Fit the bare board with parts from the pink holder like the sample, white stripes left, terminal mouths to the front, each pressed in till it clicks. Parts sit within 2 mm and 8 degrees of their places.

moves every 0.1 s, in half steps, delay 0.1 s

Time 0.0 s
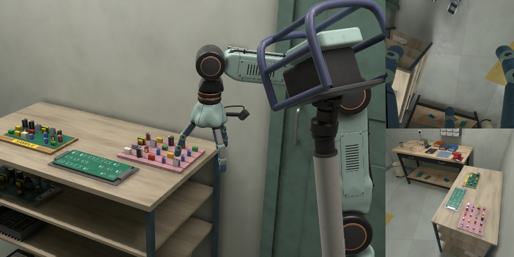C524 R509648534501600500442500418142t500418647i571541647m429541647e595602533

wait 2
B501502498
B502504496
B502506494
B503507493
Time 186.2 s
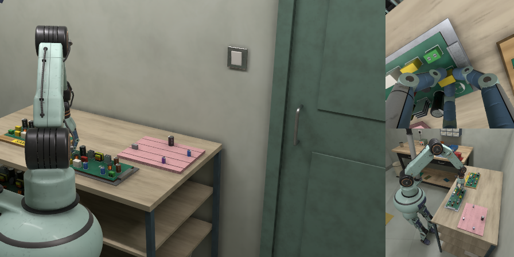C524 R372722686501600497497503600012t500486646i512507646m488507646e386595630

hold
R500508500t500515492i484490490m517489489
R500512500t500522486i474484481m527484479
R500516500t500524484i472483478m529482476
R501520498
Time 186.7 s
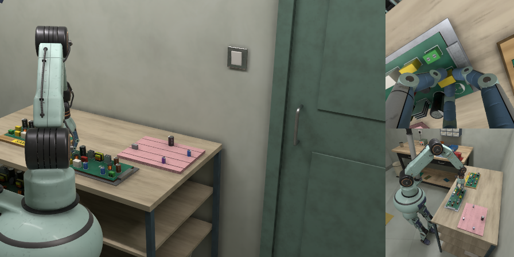C524 R372723686501600498497502600009t500487645i510506645m489507645e386596630

R501524498
R501528498t500522487i472483477m529483477
R501526498
hold
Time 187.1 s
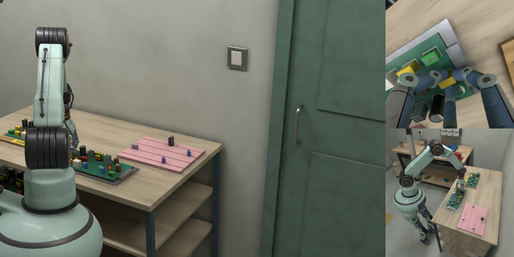C524 R372725686501600498497502600009t500488644i510506645m489507645e386597631

R501510498
R501502498
R501498498
R501496498
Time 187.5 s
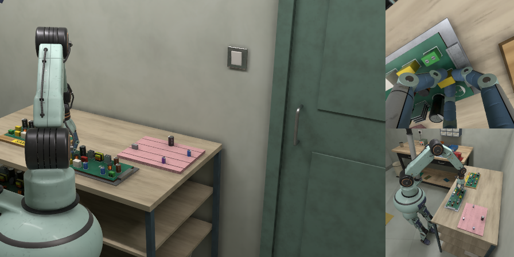C524 R372724686501600497497503600009t500487645i510506645m489507645e386596630

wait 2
Rt500512494i484491490m516490490
Rt500500499i499500500m501500500
Rt500498500i502501500m498501500
Rt500496500i503502500m497502500
Ri503501499m497501499
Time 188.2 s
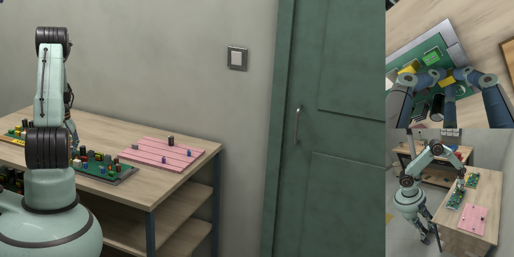C524 R372724685501600497497503600015t500485645i513508646m486509646e386596630

Rt500497500
Rt500499500i503501500
Rt500498501i503502501m498501501
R500492500t500498501i503502501m498501501
R500480500t500497501m498501501
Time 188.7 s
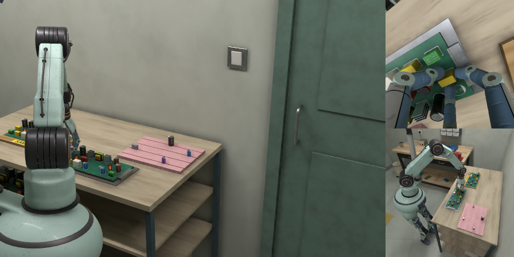C524 R372724685501600497497503600021t500482646i516509646m484509645e386596630

R500460500i502501501
R503438502
R527436506t500497500i503502500m497502500
R565452517
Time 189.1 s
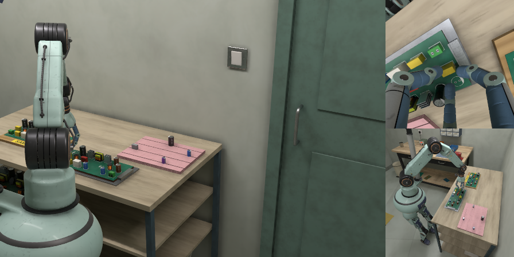C524 R372715686501600498497502600025t500479646i518510647m483510646e387591626

R594468529
R604484531
R604492531
R605498529
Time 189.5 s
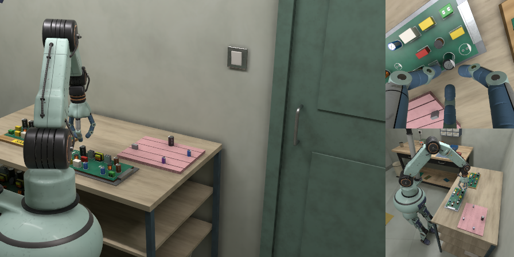C524 R393707692500600497497503600031t500477646i520512646m480512646e399590625

R605500529
R604500531
R604500531503500499500
R605500529
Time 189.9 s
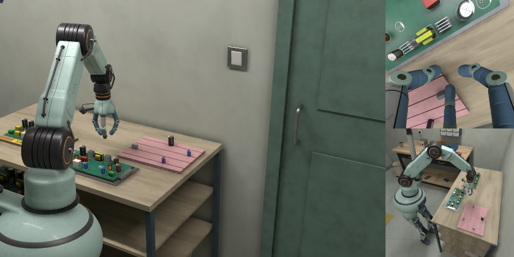C524 R416707699500600497497503600031t500477646i520512646m480512646e410595629

R605500529
R604500531
R604500531
R604500531
